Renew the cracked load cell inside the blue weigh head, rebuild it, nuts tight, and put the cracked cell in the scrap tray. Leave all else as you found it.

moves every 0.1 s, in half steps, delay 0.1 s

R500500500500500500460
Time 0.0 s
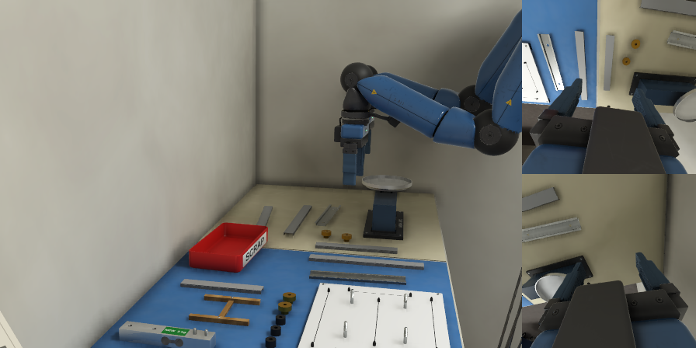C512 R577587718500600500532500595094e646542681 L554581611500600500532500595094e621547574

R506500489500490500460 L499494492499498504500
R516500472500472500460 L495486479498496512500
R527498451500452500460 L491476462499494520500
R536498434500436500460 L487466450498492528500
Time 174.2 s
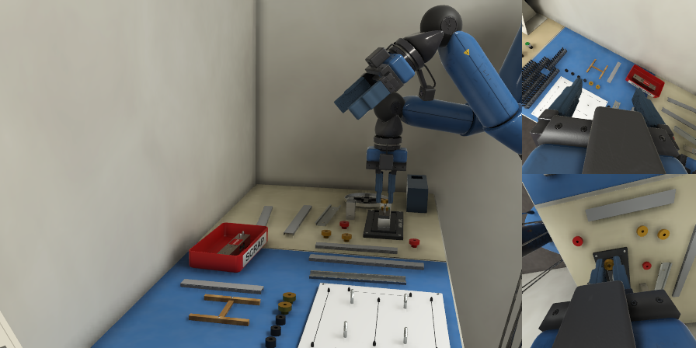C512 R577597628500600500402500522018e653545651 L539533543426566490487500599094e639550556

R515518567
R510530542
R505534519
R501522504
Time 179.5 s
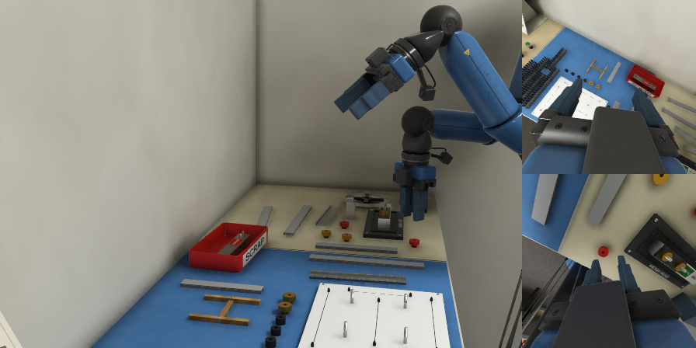C512 R592608617500600501450499587033e665548650 L539533543426566490487500599094e639550556

R501532496
R500514498500502500500
hold
hold
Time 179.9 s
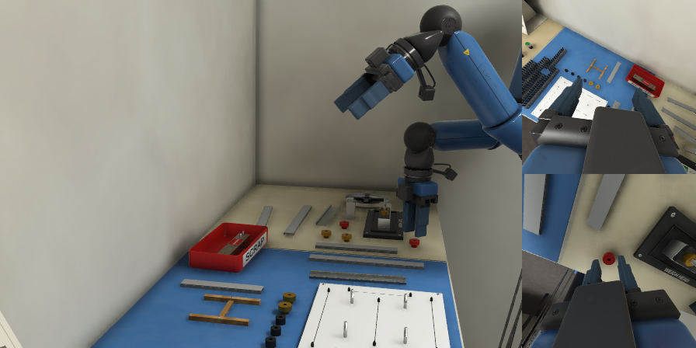C512 R593615615500600500456500590033e665548650 L539533544426566490487500599094e639550556

hold
hold
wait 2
R500514500
R502528500500498500500
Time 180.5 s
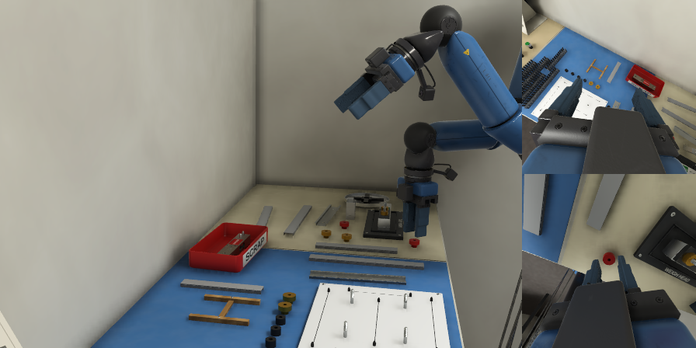C512 R593616615500600500456500590033e665548650 L539533544426566490487500599094e639550556

R500530500
R500524500
hold
R500502500
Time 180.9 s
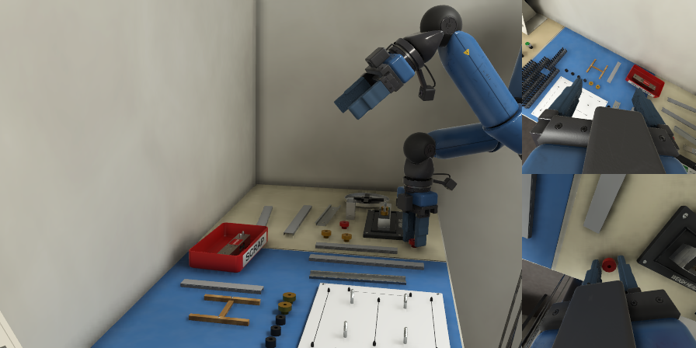C512 R593621615500600500456500590033e664548649 L539533543426566490487500599094e639550556

hold
R500500500500500500467
hold
hold
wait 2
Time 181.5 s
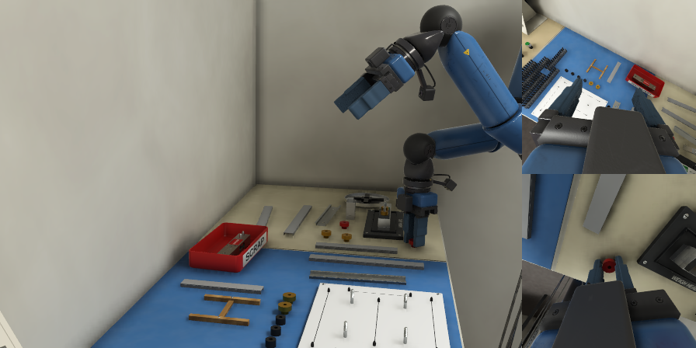C512 R593622615500600500456500590025e664548649 L539533543426566490487500599094e639550556

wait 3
R500476500
R500448500
R500422502500494500500
R499406506500484500500
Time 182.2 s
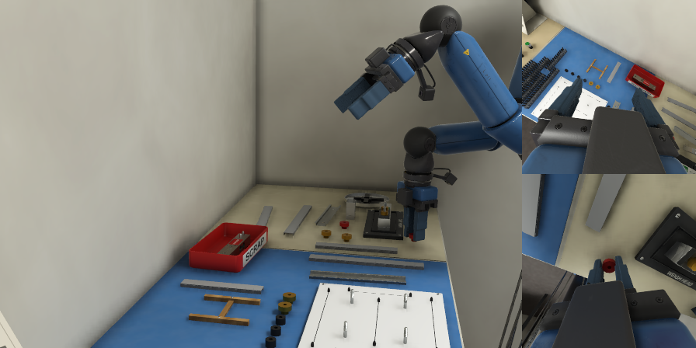C512 R593616615500600500456500590024e665548650 L539533544426566490487500599094e639550556

R496406514500466500500
R491420521500446500500
R486444528500428498500
R485468532502414498500
